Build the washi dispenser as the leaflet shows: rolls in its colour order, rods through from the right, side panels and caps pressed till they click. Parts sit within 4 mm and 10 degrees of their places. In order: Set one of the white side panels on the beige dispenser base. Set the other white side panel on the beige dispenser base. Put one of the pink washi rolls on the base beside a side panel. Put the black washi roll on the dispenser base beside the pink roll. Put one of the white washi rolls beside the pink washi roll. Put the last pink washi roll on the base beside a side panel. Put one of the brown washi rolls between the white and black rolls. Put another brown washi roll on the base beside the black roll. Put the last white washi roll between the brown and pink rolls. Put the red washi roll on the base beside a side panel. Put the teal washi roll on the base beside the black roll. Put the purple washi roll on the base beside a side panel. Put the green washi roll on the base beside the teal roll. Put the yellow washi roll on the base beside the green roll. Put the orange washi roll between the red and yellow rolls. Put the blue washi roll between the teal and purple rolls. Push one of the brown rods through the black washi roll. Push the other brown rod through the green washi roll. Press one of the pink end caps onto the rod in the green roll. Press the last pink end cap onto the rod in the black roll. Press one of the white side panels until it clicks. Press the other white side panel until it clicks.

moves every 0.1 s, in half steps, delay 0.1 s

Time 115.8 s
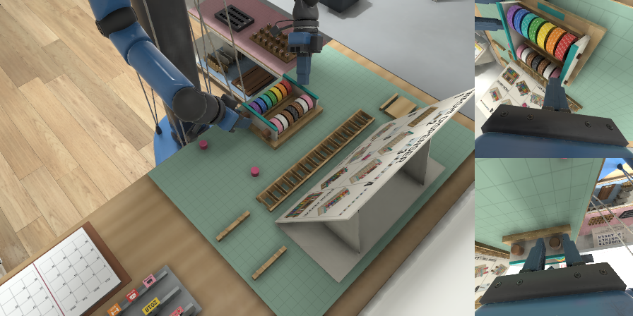C557 R494694410548576543434500575036e418640449 L536684431495574433562555556000e488637533

R468490420 L470490450503512488500
R467492410 L458496427505516482500
R467494406 L451498415506518477500
R467494406 L449500412506520475500
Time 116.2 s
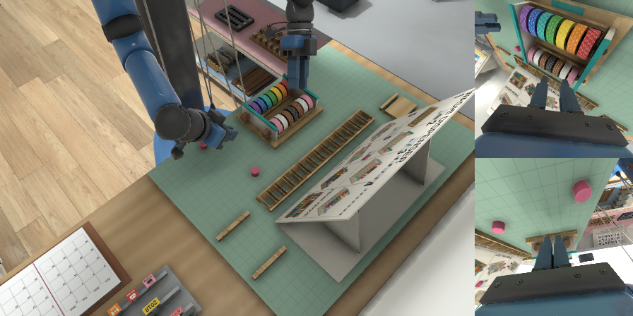C557 R485691391549576543434500575000e425640436 L528681419498577436574544551040e498639528

R467494410 L449500412506520475500
R469494416498500502500 L449498414506520477500
R477494438 L449502416506520477500
R490496471 L449510416506520477500
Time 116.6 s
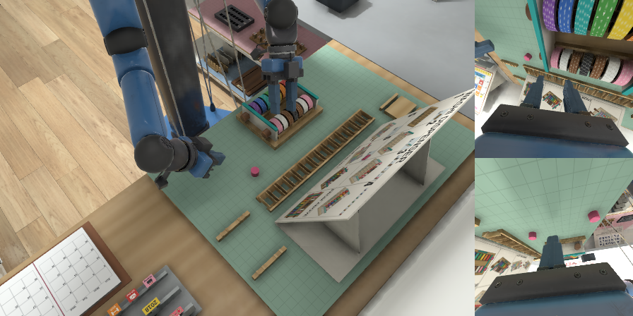C557 R479690374548576543434500575000e428639425 L519681401503579439586529542040e503640516

L451520415506520477500
R500500502 L452528417504520478500
L454536423504518480500
L459540431505516482500
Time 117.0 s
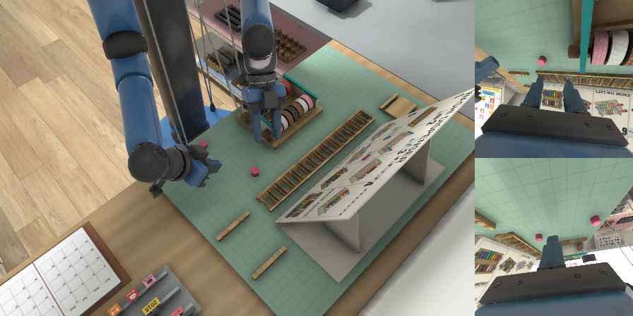C557 R478690370548577543434500575000e429638422 L508685382508581442595511529040e503639496

L470538446503512486500
L484534471501508492500
L495524492
L500510500
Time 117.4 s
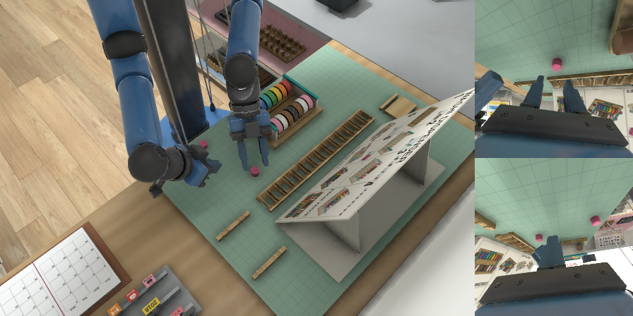C557 R478690370548577543434500575000e429638422 L501694371512582444598500520040e501635483

hold
hold
hold
L502514502
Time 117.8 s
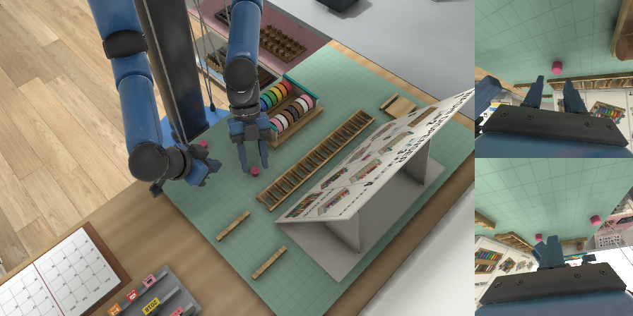C557 R478690370548577543434500575000e429638422 L501695371511582443598500520040e501635482

L502528502502500500500
L502530502
L500526500
L500516500
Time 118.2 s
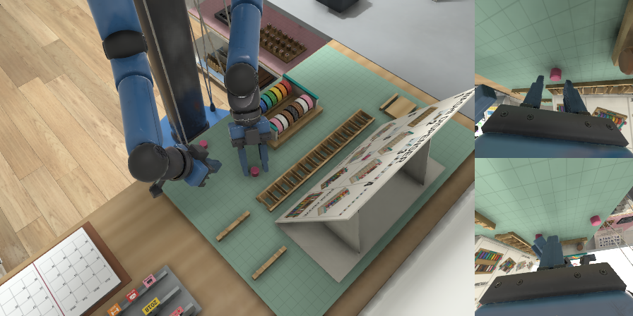C557 R478690370548577543434500575000e429638422 L502700371512582444598500520040e501634481

hold
hold
L500498502500500500460
hold
L500500500
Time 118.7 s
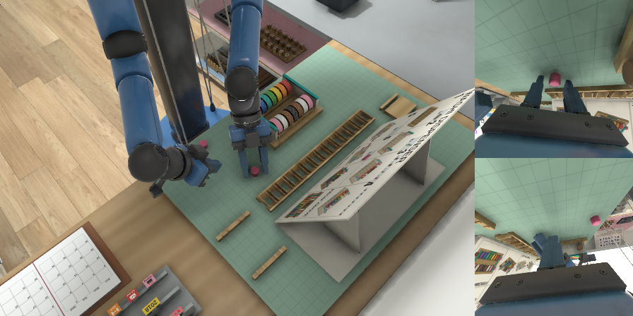C557 R478690370548577543434500575000e429638422 L502702371512582444598500520040e501634481

hold
hold
hold
L500496500
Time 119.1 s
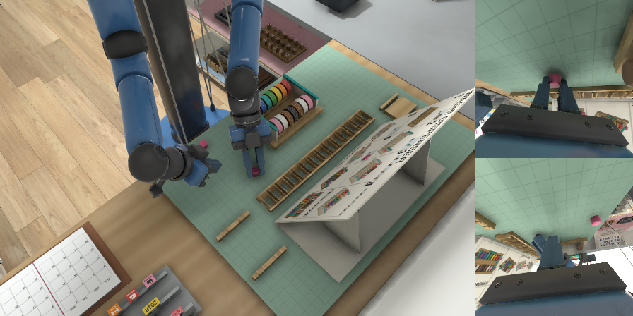C557 R478690370548577543434500575000e429638422 L502702371512582444598500520021e501634481

L500476502500498502500
R500496502 L502458506500494506500
R500482504 L505456514503490512500
R503470510 L508464521507484517500
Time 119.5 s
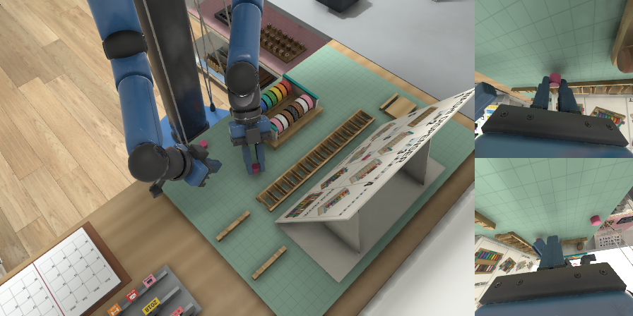C557 R478689370548577543434500575000e429638422 L502697371511582444598502522021e501635482

R508478521 L510462523508478523500
R511496537 L512458527510476525500
R517512561 L512460531510476525500
R524524582 L512464531510476527500
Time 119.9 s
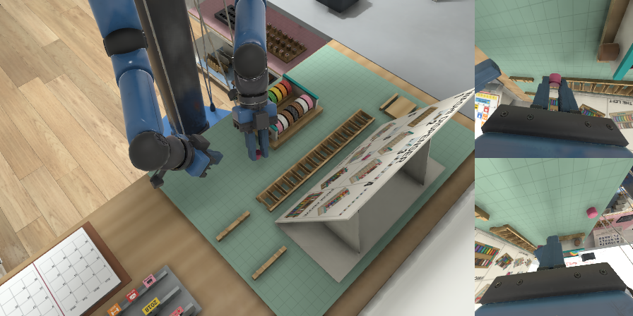C557 R479686375548577543434500575000e428639426 L504688376505587450592516537021e503636485

R527528592 L515472535508476527500
R525530592 L517478541508476527500
R525530588 L520488549510476527500
R526528582 L522494550510476525500
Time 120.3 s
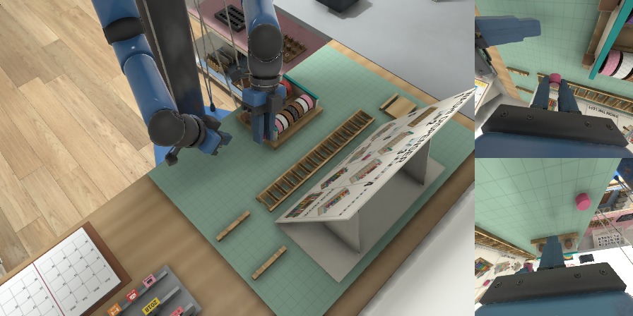C557 R485692394548577543434500575000e424640441 L507682384495590456578531554021e505637489

R527522564 L524498552510476525500
R527516544 L524500554510476527500
R518508521 L524500554510476527500
L526500554510476527500
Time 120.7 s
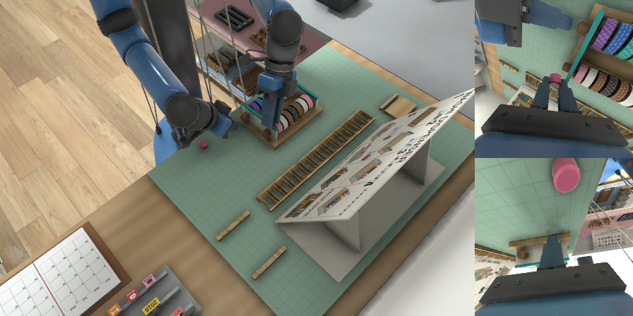C557 R491697408548577543434500575000e419640449 L512681396484591461559540570021e507639497

R500500500 L526500554510476525500
L524500554510476525500
L522500552508476525500
L524498552508476527500
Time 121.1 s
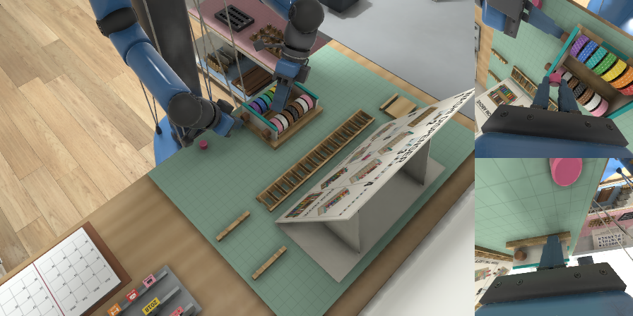C557 R491697409548577543434500575000e418640449 L518680408473589463536545582021e507640504

L524498554510476527500
L524500554510476525500
L524500552510476525500
L524498552510476527500
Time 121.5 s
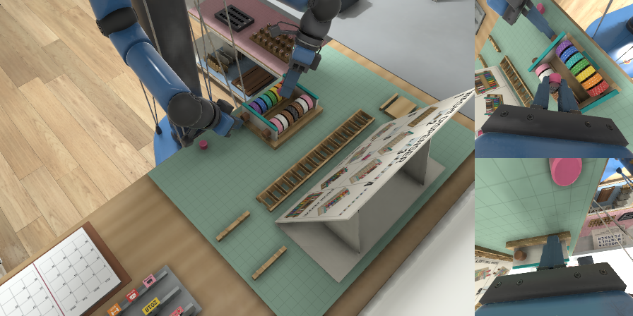C557 R491697409548577543434500575000e418640449 L523680420462585463511544589021e505640511

L526498552510476527500
L526498552510476525500
L524500552510476525500
L524504548510476527500
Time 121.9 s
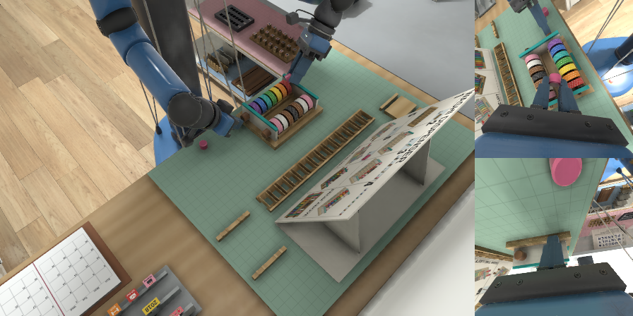C557 R491697409548577543434500575000e418640449 L528680432452578460485537592021e503640514

L521512544510476527500
L519520539510476525500
L515530533510476525500
L512538527510476525500
